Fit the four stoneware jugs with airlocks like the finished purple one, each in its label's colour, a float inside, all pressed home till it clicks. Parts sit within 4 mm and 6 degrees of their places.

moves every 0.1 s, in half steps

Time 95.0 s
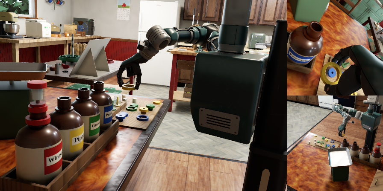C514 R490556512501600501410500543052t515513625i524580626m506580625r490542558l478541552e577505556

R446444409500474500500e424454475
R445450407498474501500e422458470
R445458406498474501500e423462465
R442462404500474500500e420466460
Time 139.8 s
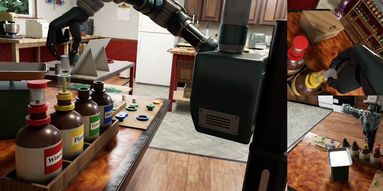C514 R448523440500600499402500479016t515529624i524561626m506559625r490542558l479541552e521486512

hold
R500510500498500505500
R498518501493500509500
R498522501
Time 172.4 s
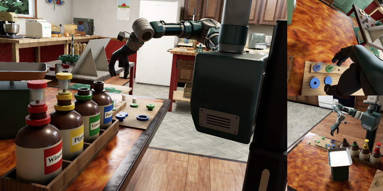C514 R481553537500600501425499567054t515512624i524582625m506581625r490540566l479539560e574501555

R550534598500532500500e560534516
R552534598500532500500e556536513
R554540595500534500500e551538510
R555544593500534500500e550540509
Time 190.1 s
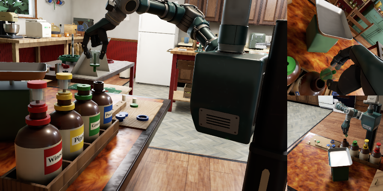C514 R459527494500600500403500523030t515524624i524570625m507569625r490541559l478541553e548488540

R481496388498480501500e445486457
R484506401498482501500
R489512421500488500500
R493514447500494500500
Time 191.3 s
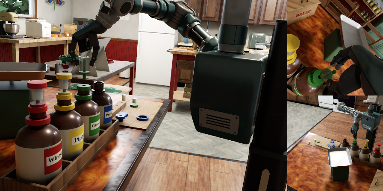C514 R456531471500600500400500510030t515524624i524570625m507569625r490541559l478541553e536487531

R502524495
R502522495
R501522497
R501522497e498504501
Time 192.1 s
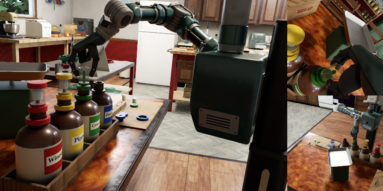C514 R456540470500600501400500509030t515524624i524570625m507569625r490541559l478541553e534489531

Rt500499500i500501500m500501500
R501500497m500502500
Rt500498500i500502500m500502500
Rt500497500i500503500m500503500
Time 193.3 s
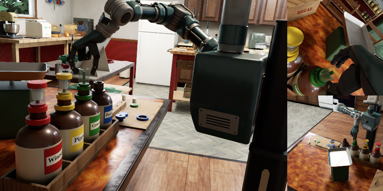C514 R456536470500600500400500509039t515520624i524574625m507574625r490540564l479539559e535488531

R502466499i500495500
R501482497t500504500i500495500m500496500
Rt500504500i500495500m500496500
Rm500496500
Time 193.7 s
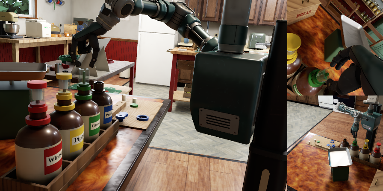C514 R456532470500600500400500509027t515526624i524567625m506568625r490540566l479539560e536487531

R501500497m500499500
Rt501507498i499496499m500497499r500500497l500500498
Rt500504500i500498500m500497500r501500500l500499500
Rt500501500i500499500m500499500r500500501l501500500
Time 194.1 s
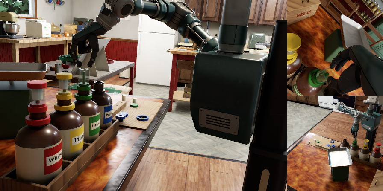C514 R456532470500600500400500509017t515531623i524563625m506564625r490540565l479539559e536487531

Rt500498501m500500501l500500501
Rt500501500i500499500
Rt500505499i499497499m500497499r500500498l500500499
Rt500501500i500499500m500499500r500501500l501500500
Rt500504499i500498500m500498499r500500499l500500499
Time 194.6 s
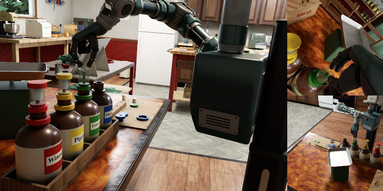C514 R456532470500600500400500509014t515533624i523561625m506563625r490540565l479539559e536487531

R501502497t500499500i500501500m501500500r500500501l500500501
R501508497t500498501
R501514497i500502501m500500501
R500518496
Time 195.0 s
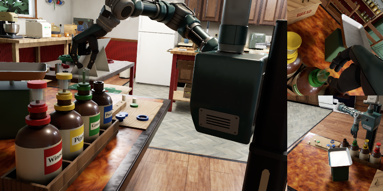C514 R456533470499600500400499509016t515531624i523562625m506562625r490540566l479539560e536488531

R501520497
R501530497e496506501
R501538497
R503544497i501503501m500502501
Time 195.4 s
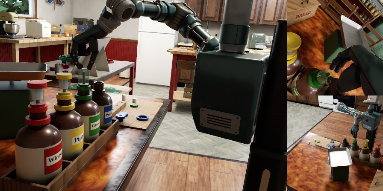C514 R456534470497600499401497510015t515530625i523560625m506561624r490540566l479539560e536488532

R503544497i501504501
hold
Ri501504502m500503502
Ri502505502
hold
R503530497
R501504497i502506502m500504502
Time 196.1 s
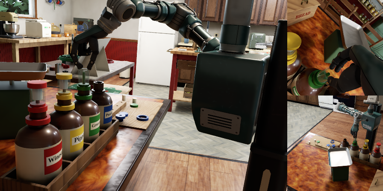C514 R456534470497600499401497510015t515531624i523561625m506562624r490540566l479539560e536488532

R506480515502500493500t500493500i502513502m500510502
R515462544500502496500t500490500i502516501m500514502
R527464577502510499500t500493500i500509500m500507500e555496537
R535490598502516499500i499499499m500500499e563506547
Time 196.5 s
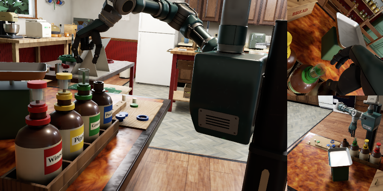C514 R458529479500600500401500512037t515523624i525576626m506574627r490540566l479539560e541487535

R536516606502522499500e564518550
R533530607500524500500i499496499m500498499e562528551
R532536606500526500500e563530547
R532536606500524500500e561532541
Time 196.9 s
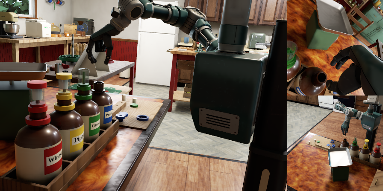C514 R465533501500600499404500528033t515522624i524571625m506571625r490540566l479539560e554492545

R532538606502524499500e559536537
R532540606502524499500e558538534
R531542604502524499500e556538530
R531542604502524499500e555536526
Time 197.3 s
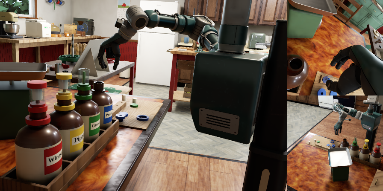C514 R471542523500600500410500544033t515522625i524571625m506571625r490540566l479539560e566499553

R530544602502524499500e554536522
R532544601500526500500e550536519
R532546601500526500500e547536516
R531546604502524499500e544534513
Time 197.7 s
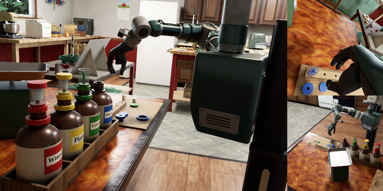C514 R477551545500600499419501559033t515522625i524571625m506571625r490540566l479539560e576506557

R530548602503524501500e538536511
R530548602503524501500e535530508
R530548602500524500500
R530548600500524500500
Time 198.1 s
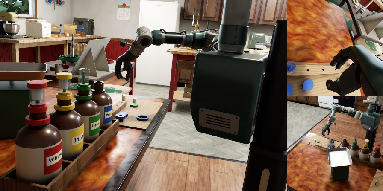C514 R483561567500600500430500572033t515522625i524571625m506571625r490540566l479539560e583512559

R532550599502524499500
R532552599502524499500
R530552600500526500500e508522503
R530554600500526500500e499516503
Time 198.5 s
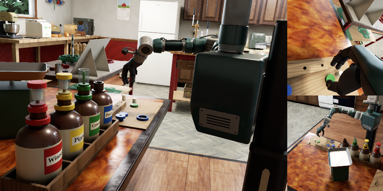C514 R489572588500600499443501583033t515522625i524571625m506571625r490540566l479539560e586518560

R529556598503524501500e493516503
R529558594503524501500
R526552584502520499500
R521542567500514500500
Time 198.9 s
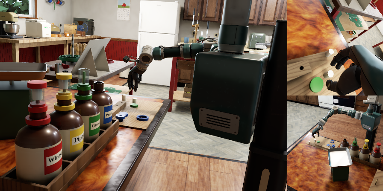C514 R494583608500600499458501591033t515522625i524571625m506571625r490540566l479539560e584521560

R512528543501508502500
R506512517
hold
R500496496502500499500
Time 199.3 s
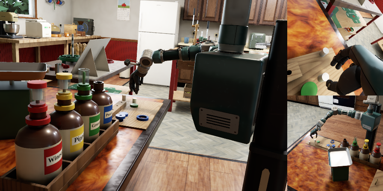C514 R496587613499600500461500592033t515522625i524571625m506571625r490540566l479539560e583523560

hold
R501502497t500503500i500498500m500498500
R505516496t500503499i500499500m500499500l500500499
R507532495500502500500t500507499i499498500m500497500r500500497l500500498
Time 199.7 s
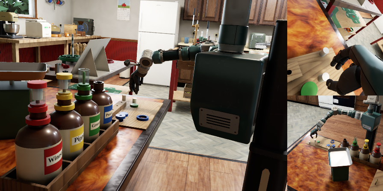C514 R496588613500600500461500592030t515525624i524570625m506570625r490540566l479539560e583523560

R507540495t500501500i500501500m500499500r499500500l501500500
R503540497t500503500i500498500m500498500r500500499l501500500
R503532497t500498500i500499500m500500501r500500502l500500501
R503524497t500498500m500500501r500500501e487500501
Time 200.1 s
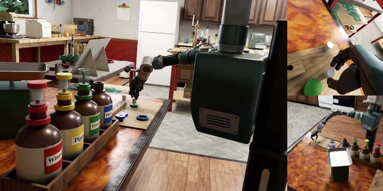C514 R497596613500600500462500592025t515528624i524568625m506568625r490540565l479539559e582526561

R501510497m500501500e492500501
Rm500500499
hold
Rt500502500i500498500m500497500
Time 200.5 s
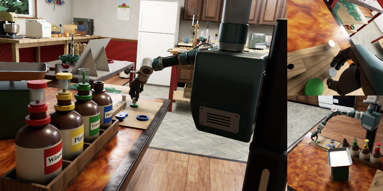C514 R497598613500600500462500592028t515525624i523568625m506568625r490540566l478539560e581526561

R501498497t500504500i500496500m500496500
Rm500495500
Rt500503500i500496500m500495500
Rt500503500i500496500m500495500
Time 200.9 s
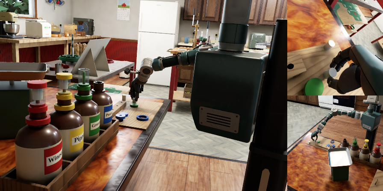C514 R497598613500600500462500592019t515529624i523564625m506563625r490540566l478539560e582526561

Rt500501500i500498500m500495500
Rt500498500i500501500m500495500
Rt500504499i500498499m500499499
Rt501507498r500500497l501500498
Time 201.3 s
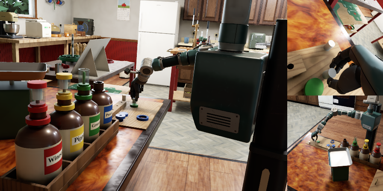C514 R497598613500600500462500592018t515528624i524563625m506559625r490540566l478539560e582526561

Rt500505499m500502500
Rm500499500r500500497l501500497
Ri499497500r500501498
Rt501504500m500498499r500501498l500501498
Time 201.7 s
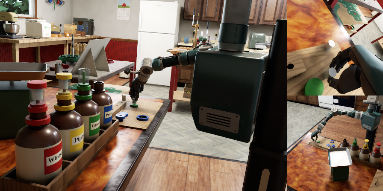C514 R497598613500600500462500592016t515530624i524563625m506560625r490540562l479539557e582526561

Rr500501498
R500484496t501505499i500496499r500501498l500501498
R500460494
R495432482502498499500
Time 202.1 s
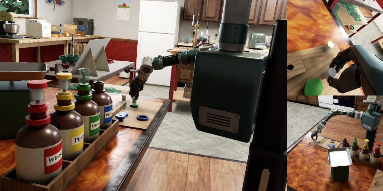C514 R497595613500600500462500592016t515530624i524563626m506559625r490541560l478540554e582525561

R489414461501492497500
R482408441499486498500e518472495
R478410427500480500500t501505499r500500499e513468495
R477418419500478500500t501506499i499496499m500498500
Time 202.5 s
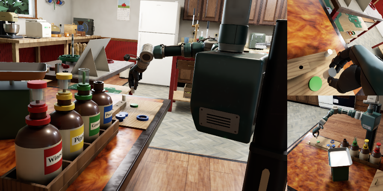C514 R494578603500600500454500589016t515530624i524563626m506559625r490541560l479540554e586520560

R476424415500478500500t501507499i499495499l500500499
R473430412500478500500t501507498m500497499r500501499
R471434408499478498500r500501498l500501499
R472436404499478498500i499494498
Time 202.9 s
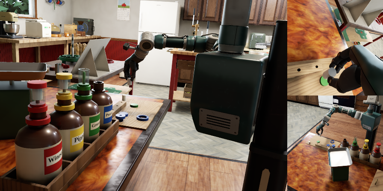C514 R489563586500600501441500581015t515531624i524563626m506559625r490542558l478541553e587515559

R472438404498478501500e485472495
R472440404498478501500e483468494
R471442402500478500500
R470446400500478500500
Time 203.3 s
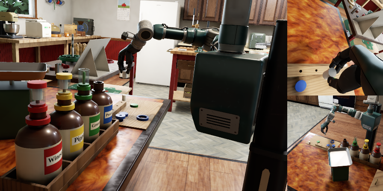C514 R483551566500600501429500571015t515530624i524562625m506559625r490542558l478541553e583509558

R470448400500478500500
R470448400498478501500e468466489
R471450397500478500500
R471452397500478500500
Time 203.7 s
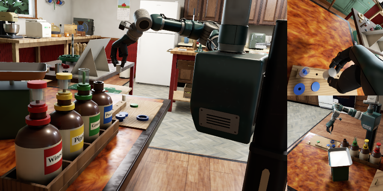C514 R477541546500600501419500559015t515530624i524562625m506559625r490542558l478541553e576503555

R469456396499478498500
R469456396497478499500e454466479
R468458394498478501500e452464475
R470460394500478500500e451466474
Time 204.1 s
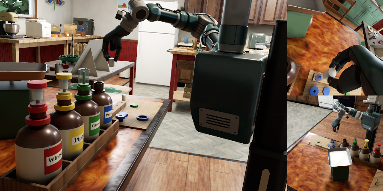C514 R471532525501600500411500546015t515530624i524562625m506559625r490542558l478541553e566495551

R470464394500478500500e445468469
R468466394500478500500t502508499m500499500l501500499e445470468
R467468393498478501500e443472464
R469472390498478501500e442476460
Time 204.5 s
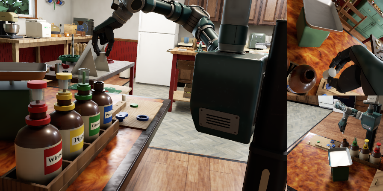C514 R465525504501600500405500531015t515530625i524562625m506559625r490542557l479541552e555489544

R469478390500478500500e440478456
R469484390500478500500e440480455
R467490391500478500500e439484453
R471498402498482501500e445490457
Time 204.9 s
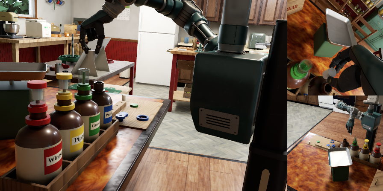C514 R458522482501600501401501516015t515531625i524563625m506559625r490542557l479541552e543484534

R478504421498488501500
R487506449498494501500
R494504474
hold
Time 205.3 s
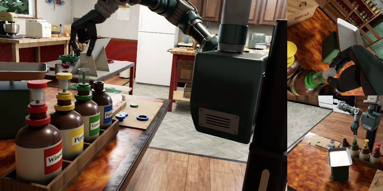C514 R455523470501600500401501511015t515531625i524563625m506559625r490542557l479541552e536483528

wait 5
R501500497
hold
hold
R502510499499500503500
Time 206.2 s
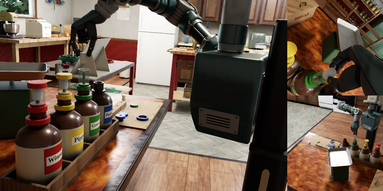C514 R455523471501600500401501511015t515531625i524563625m506559625r490542557l479541552e536483528

R504518500
R504522500498500501500
R504518499
R501520497
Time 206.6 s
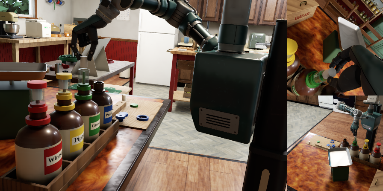C514 R456527471500600499401500511015t515531625i524563625m506559625r490542557l479541552e537485530

R500522496
R502524495
R503524497
R502520499
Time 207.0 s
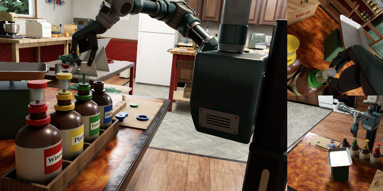C514 R456531471500600499401500510015t515531625i524563625m506559625r490542557l479541552e536487531

R501516497t501506499i499496499
Rt500502500i500499500m500499500
R500504496t500499500i500501500m500501500
Rt500499500i500502500m500502500
